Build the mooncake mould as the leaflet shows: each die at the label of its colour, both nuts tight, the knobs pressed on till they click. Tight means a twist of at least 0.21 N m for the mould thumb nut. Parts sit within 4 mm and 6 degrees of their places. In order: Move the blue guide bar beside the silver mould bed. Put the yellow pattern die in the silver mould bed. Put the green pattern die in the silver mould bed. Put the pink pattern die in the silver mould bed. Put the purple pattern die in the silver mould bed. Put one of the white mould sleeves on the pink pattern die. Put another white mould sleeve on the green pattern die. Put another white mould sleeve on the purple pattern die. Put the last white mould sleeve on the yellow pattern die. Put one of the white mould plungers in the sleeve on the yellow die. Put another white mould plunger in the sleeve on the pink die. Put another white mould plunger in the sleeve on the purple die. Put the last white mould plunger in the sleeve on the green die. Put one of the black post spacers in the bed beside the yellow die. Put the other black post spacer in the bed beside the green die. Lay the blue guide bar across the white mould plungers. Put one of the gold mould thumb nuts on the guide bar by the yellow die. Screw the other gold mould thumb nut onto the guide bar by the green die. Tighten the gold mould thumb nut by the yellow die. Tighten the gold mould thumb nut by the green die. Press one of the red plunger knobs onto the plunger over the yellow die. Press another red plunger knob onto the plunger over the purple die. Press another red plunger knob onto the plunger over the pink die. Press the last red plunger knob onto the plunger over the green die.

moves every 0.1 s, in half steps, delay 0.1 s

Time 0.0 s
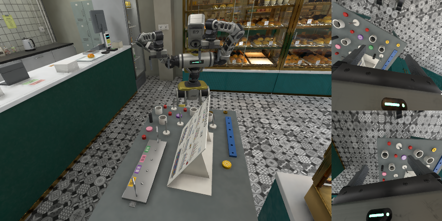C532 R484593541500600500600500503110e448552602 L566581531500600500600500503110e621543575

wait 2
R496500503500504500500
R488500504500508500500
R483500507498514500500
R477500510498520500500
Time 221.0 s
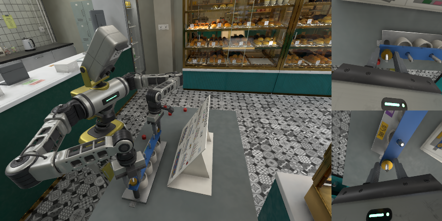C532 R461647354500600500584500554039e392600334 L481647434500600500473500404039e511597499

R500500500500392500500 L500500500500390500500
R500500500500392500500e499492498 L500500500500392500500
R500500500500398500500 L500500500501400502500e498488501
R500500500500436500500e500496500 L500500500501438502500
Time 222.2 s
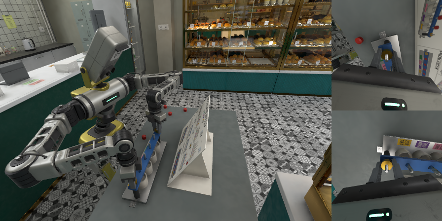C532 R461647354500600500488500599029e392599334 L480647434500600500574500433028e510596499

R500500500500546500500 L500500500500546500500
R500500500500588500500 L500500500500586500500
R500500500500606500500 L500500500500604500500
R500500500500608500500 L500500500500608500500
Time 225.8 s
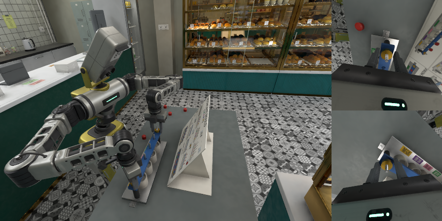C532 R461647353500600500446500584039e392598334 L480647434500600500596500473039e511602499

R500500500500492500500 L500500500500492500500
R500500500500454500500 L500500500500454500500
R500500500500414500500e500496500 L500500500500414500500
R500500500500396500500 L500500500500396500500
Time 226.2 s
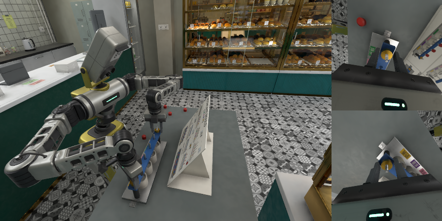C532 R461647353500600500427500568039e392599334 L480647434500600500600500498039e511602499

R500500500500392500500 L500500500501392502500
R500500500500390500500 L500500500501390502500
R500500500500390500500 L502500499500390500500
R500500500500392500500 L500500500500392500500
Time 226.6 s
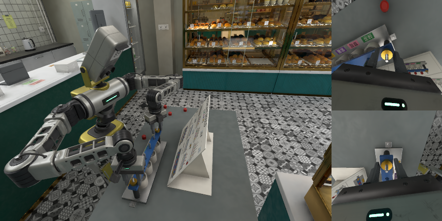C532 R461647353500600500402500482039e392599334 L480647434500600500561500579039e511601499

R500500500500392500500e498496501 L500500500500392500500e501492502
R500500500500392500500 L500500500500392500500
R500500500500392500500 L500498500500392500500
R500498500500392500500 L500500500500392500500
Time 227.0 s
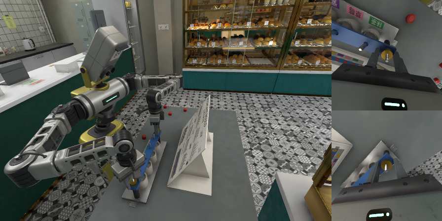C532 R461647353500600500447500415039e392599334 L480647434500600500484500599039e511600499

R500500500500392500500 L500500500500392500500
R500500500500390500500 L500500500500392500500
R500500500500390500500e498496501 L500500500500392500500
R500500500500392500500 L500500500500392500500
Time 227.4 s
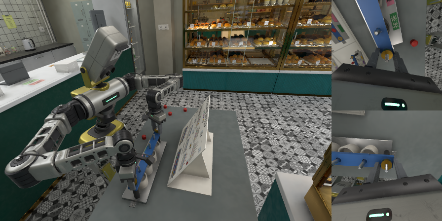C532 R461647353500600500527500404039e392599334 L480647434500600500416500555039e511600499

R500500500500392500500 L500500500500392500500e501492502
R500500500500392500500 L500500500500392500500
R500500500500392500500 L500498500500392500500
R500500500500392500500 L500500500500392500500
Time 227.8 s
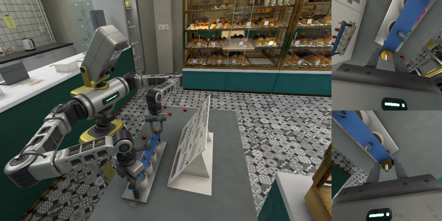C532 R461647354500600500584500446039e392599334 L480647434500600500401500485039e511599499

R500500500500392500500 L500500500500390500500
R500500500500392500500e499502498 L500500500500390500500e500490500
R500500500500392500500 L500500500500392500500
R500498500500392500500 L500500500500392500500
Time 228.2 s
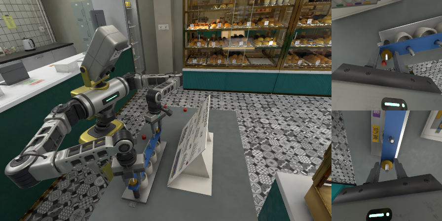C532 R461647354500600500597500525039e392599334 L480647434500600500445500417039e511598499

R500500500500390500500 L501500502500392500500
R500500500500390500500e502496499 L500498500500392500500
R500500500500392500500 L500498500500392500500
R500500500500392500500 L500500500501392502500
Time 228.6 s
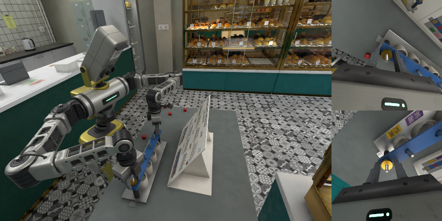C532 R461647354500600500546500589039e392599334 L480647434500600500524500403039e511597499

R500500500498400501500 L500500500501400502500e498492501
R500500500498438501500e503494501 L500500500500438500500
R500498500500478500500 L500500500500478500500
hold
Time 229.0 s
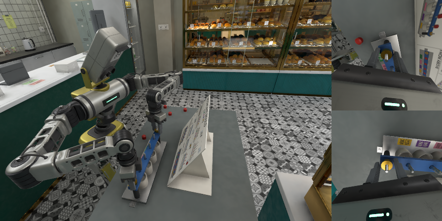C532 R461646354500600500489501599039e392599334 L480647434500600500574500433039e510595500

hold
R500500500501500502476 L500500500500502500476
R500500500
hold
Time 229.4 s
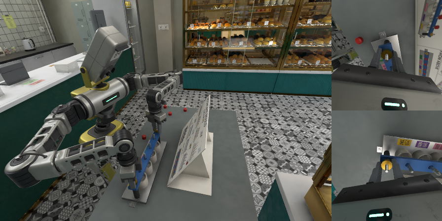C532 R461647354499600500488500599028e392599334 L480647434500600500574500432029e510595500

hold
R500500500499508498500 L500498500500506500500
R500500500499544498500 L500498500500542500500
R500500500500580500500 L500500500500582500500
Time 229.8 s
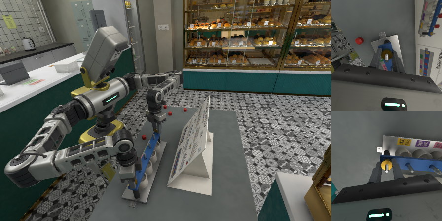C532 R461647354500600500503500600028e392599334 L480647434500600500564500423029e510596500

R500500500500596500500 L500500500500598500500
R500500500500600500500 L500500500500600500500
R500500500500600500500 L500500500499602498500
R500500500500600500500 L500500500499602498500
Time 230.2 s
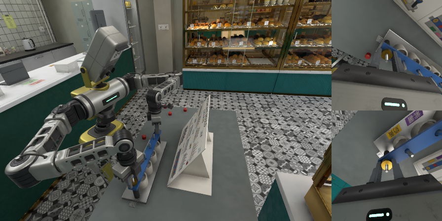C532 R461647354500600500570500571028e392599334 L480647434500600500493500400029e511597499

R499500498500600500500 L500500500500602500500
R499500498500600500500e501494502 L500500500500602500500
R499500498500600500500 L500500500500600500500
R500500500500600500500 L500500500500600500500
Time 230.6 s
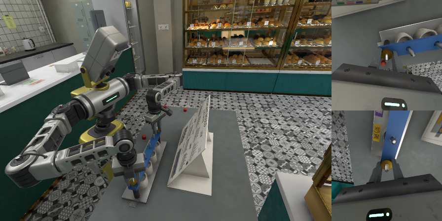C532 R461647354500600500599500512027e392599334 L480647434500600500432500427029e511598499

R500500500500600500500 L500500500500602500500
R500500500500600500500 L500500500500602500500
R500500500500600500500 L500500500500602500500
R500500500500600500500e498494501 L500500500500602500500
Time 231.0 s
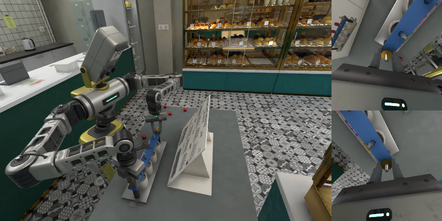C532 R461647354500600500580500440027e392599334 L480647434500600500400500496029e511599499

R500500500500600500500 L500500500500600500500
R500500500500600500500 L502500499500600500500
R500500500500598500500 L502500499500602500500e503498501
R500500500500598500500 L502500499500602500500
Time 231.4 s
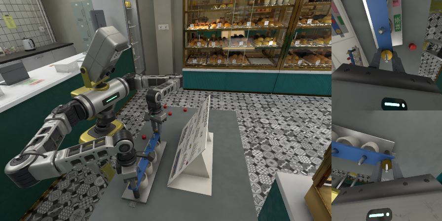C532 R461647354500600500507500400027e392599334 L480647434500600500433500574029e511600499

R500500500500600500500 L502500499500600500500
R500500500500598500500 L502500499500600500500
R500500500500582500500 L502500499500602500500
R500500500500566500500 L502500499500598500500
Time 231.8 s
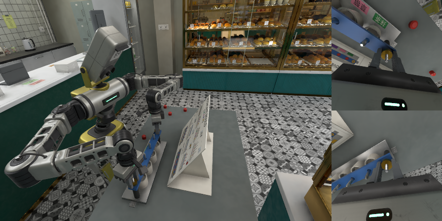C532 R461647354500600500441500419027e392599334 L480647434500600500504500600029e511601499

R500500500500558500500e496494499 L502500499500582500500
R500500500500558500500 L502500499500566500500
R500500500500558500500 L502500499500560500500
R500500500500558500500 L502500499500558500500
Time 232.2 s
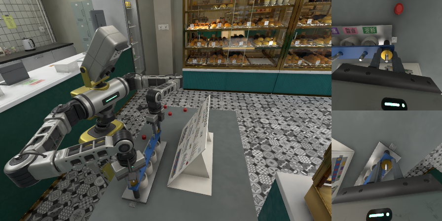C532 R461647354500600500415500447027e392598334 L480648434500600500551500586029e511601499

R500500500500560500500 L502500499500556500500
R499500498500562500500 L502500499500558500500
R499500498500562500500 L500500500500558500500
R500500500500562500500 L500500500500556500500
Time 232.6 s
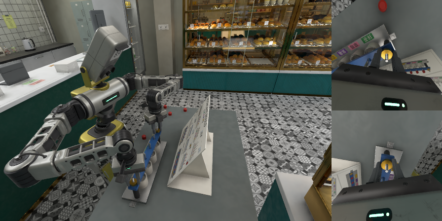C532 R461647354500600500401500486029e392598334 L480648434500600500583500556028e511602499

R500500500500562500500 L501500502500556500500
R500500500500556500500 L501500502500556500500
R500500500500534500500 L501500502500536500500
hold
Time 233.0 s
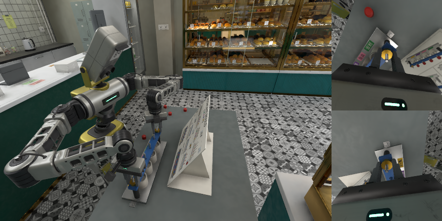C532 R461647353501600500404501528028e392599334 L480648434500600500598500521027e511602499

hold
R500500500500520500500e503492501 L501500502500526500500
R500500500500542500500 L501500502500548500500
R500500500500554500500 L501500502500556500500
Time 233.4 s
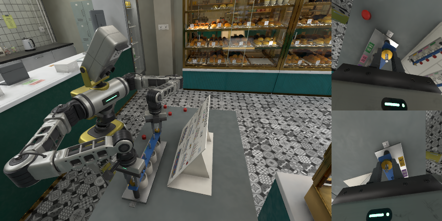C532 R461647353500600500410500543028e392598334 L480648434499600500600501504028e511602499

R500500500500554500500 L500500500500554500500
R500500500500534500500 L502500499500534500500
hold
hold
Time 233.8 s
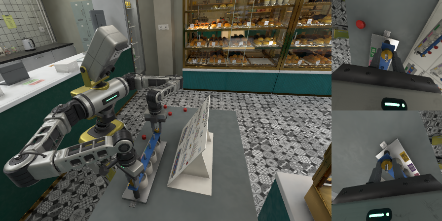C532 R461647353500600500422501563029e392598334 L480648434499600500598501480029e510602499

R500500500500504500514 L500500500499502498514
hold
hold
L500500500500502500500
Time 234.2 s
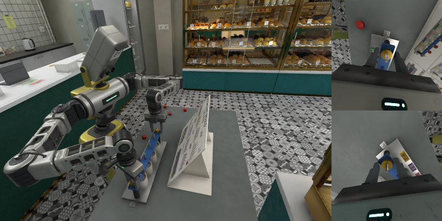C532 R461647353500600500424501564043e392598334 L480647434500600500598500479043e511602499

R500498500 L500498500
R500488500 L501488502
R501476502500498500500 L501476504500498500500
R499458511500496500500 L502464512500492500500
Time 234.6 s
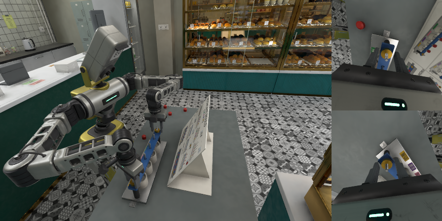C532 R461644354500600500423501564043e392597334 L480645434500600500598500479043e511601499

R499446521501492502500 L506458523500486500500
R497446543501484502500 L508464537500478500500
R497454562500478500505 L509474546500470500505e499480549
R497472581500472500500e530480509 L511492553500466500500
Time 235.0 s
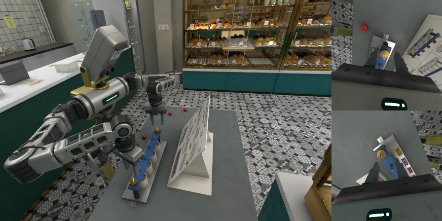C532 R461633363500600500417500555043e396593335 L482637442500600500600500495048e511596507

R495488594500466500500 L512504557500464500500
R495500601500464500500 L513510559501464502500
R493506601501462502500 L513512559503464501500
R493510601501462502500 L513512559502462499500
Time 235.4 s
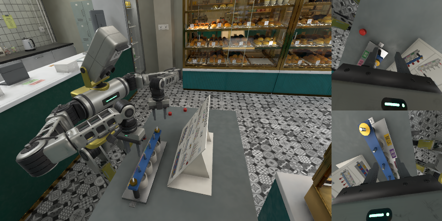C532 R460632381500600499406500534048e403591337 L485638453500600500598500519048e509597518

R495514602502464499500 L513510559500462500500
R495522602502464499500 L513510559500464500500
R495532601500464500500 L513510559500464500500
R494540599500464500500 L513510559500464500500
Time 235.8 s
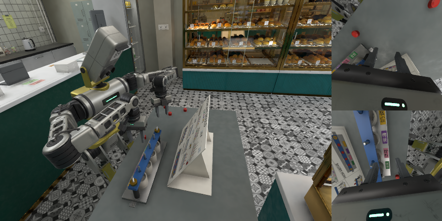C532 R459636404500600499400500506048e417591343 L487641466500600500589500546048e505599533

R494542599503464501500 L513512559502464499500
R494546599503464501500 L513512559502464499500
R494548597500464500500 L513510559501464502500
R494550597500466500500 L513510559500464500500
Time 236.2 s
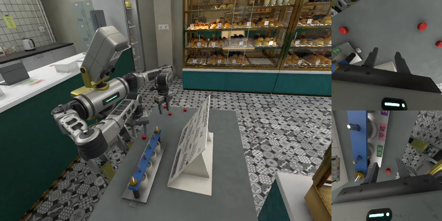C532 R458646426499600500402499478048e434594356 L490643479500600500572500569048e496600549

R494552592502468499500 L513510559500464500500
R496550577502472499500 L513510559500464500500
R496544560500478500500 L513510559502462499500
R498534539500486500500 L508512558502462499500
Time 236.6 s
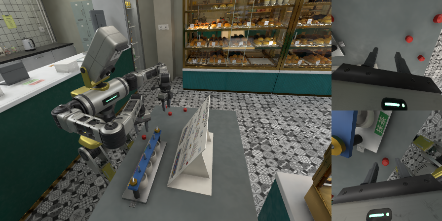C532 R457657445499600499410499456048e446600372 L493646493500600500549500587048e483599562

R500524521502492499500 L506512557500464500500
R501512508502496499500 L500510559500464500500
L496510560500464500500e429498534
Re500492500 L492512559500464500500e430500525
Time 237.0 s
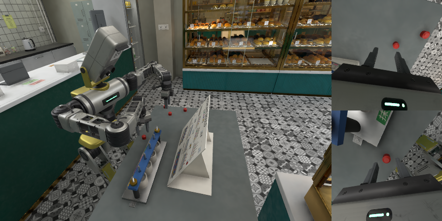C532 R457662449499600500413499451048e449603378 L494648506500600500523500597048e469598571

L489514558500464500500
L488516559500464500500
L488520561502464499500
L489520558502462499500
